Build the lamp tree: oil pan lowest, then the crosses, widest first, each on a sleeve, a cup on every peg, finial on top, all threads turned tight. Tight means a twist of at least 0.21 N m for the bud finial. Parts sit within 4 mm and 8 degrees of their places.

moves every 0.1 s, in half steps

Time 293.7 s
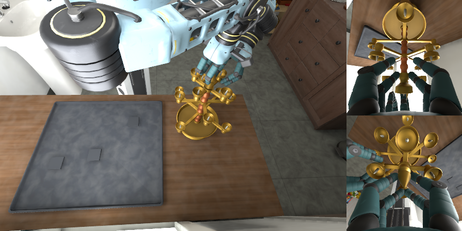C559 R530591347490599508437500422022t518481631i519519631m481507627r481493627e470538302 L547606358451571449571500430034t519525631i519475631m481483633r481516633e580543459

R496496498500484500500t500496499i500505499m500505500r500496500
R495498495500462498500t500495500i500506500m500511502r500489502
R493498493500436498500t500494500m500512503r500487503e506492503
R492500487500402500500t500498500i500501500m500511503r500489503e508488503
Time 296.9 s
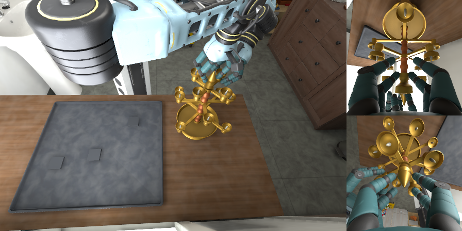C559 R532591348495599511407500463032t518476631i519524631m481524631r481477631e469534301 L547606358451571449571500430034t519525631i519475631m481483633r481516633e580543459

R494500499
R496500500500494500500
hold
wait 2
Rt500505500i500495500m500495500r500504500
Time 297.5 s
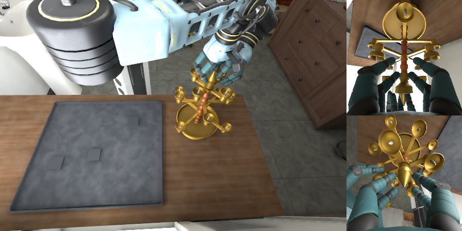C559 R531591348495599511409500458032t518476631i519524631m481524631r481477631e469535301 L547606358451571449571500430034t519525631i519475631m481483633r481516633e580543459

R498498500500502500500t500510500i500491500
R498498500500506500500t500504500i500496500m500495500r500504500
R498498500500510500500t500499500i500501500m500495500r500504500
R500500500500520500500m500495500r500504500
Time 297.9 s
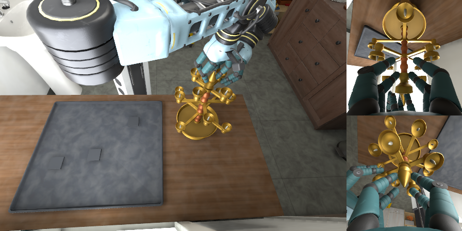C559 R531591348495599511408500461024t518480631i519520631m481518631r481481631e469534301 L547606358451571449571500430034t519525631i519475631m481483633r481516633e580543459

R502500500500532498500r500504500
R506500501500558498500t500512496i500483494m500485494r500515494
R510498501500582500500t500523490i500467484m500471483r500529484e496494498
R512498501500610500500t500530484i500458472m500463472r500537473
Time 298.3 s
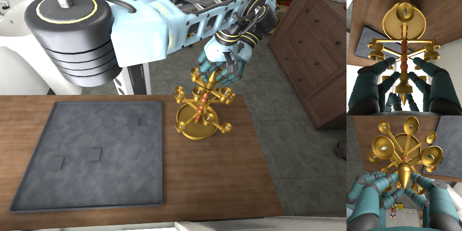C559 R532591348498599512402500480021t518482630i519518630m481508628r481491628e468535301 L547606358451571449571500430034t519525631i519475631m481483633r481516633e580543459

R514496498500630500500m500472478r500528479
R515496494500642498500i500459472m500472478r500528479
R515496490500648498500t500528485
R512496487500650500500e500492500
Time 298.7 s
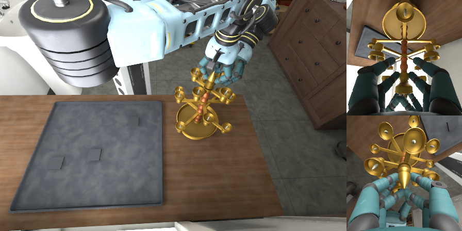C559 R536591347507599510418500557018t518483630i519517630m481504626r481495626e467535300 L547606358451571449571500430034t519525631i519475631m481483633r481516633e580543459

R510496483500652500500
R506496481500652500500
R502496480500652500500
R496496479500652500500
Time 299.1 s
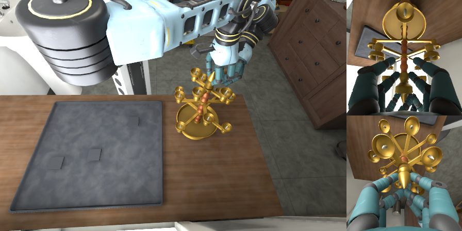C559 R538591344512599502488500599018t518483630i519517630m481504626r481495626e467534300 L547606358451571449571500430034t519525631i519475631m481483633r481516633e580543459

R492496479500652500500e511496505
R488496480498652500500e513490506
R486496484498652500500
R482496486498650500500
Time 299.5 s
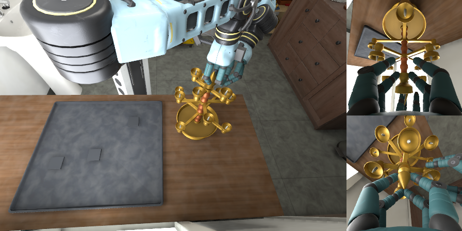C559 R536591341509599492566500575018t518483630i519517630m481504626r481495626e469533301 L547606358451571449571500430034t519525631i519475631m481483633r481516633e580543459

R479496489500650500500
R477496493500652500500
R476496497500652500500e511502505
R475496503500652500500
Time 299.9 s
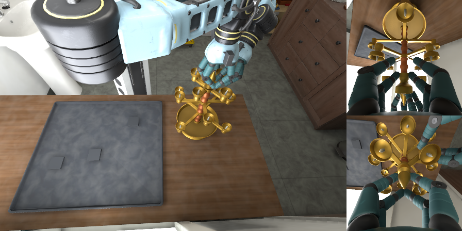C559 R533591340500599488600500502018t518483630i519517630m481504626r481495626e470534302 L547606358451571449571500430034t519525631i519475631m481483633r481516633e580543459

R477496507500652500500
R478496511500652500500
R480496514500652500500e504510502
R484496516500652500500e504504502
